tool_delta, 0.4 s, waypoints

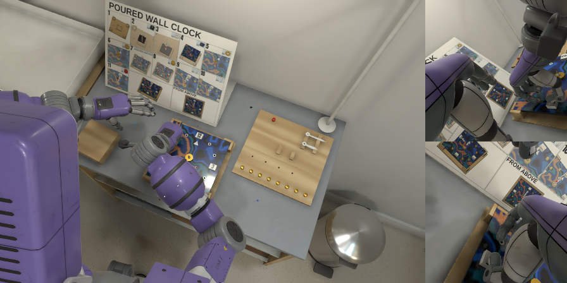R -133 997 406, -1 100 -2, 38 2 92, 11, tips 17 29 106, 18 65 108, 6 44 73, -10 40 65. L -222 893 441, 36 93 12, -88 37 -29, 96, tips 15 9 124, 21 -102 125, 4 -102 125, -12 -103 122. Base. Camera 1033, 0 92 38, 100 0 0

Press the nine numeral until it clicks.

R500500508500500501499t501499501i500500500m500500500r500500500 L500500500500500499500t500500500i499500500m500500500r500500500 B500500500
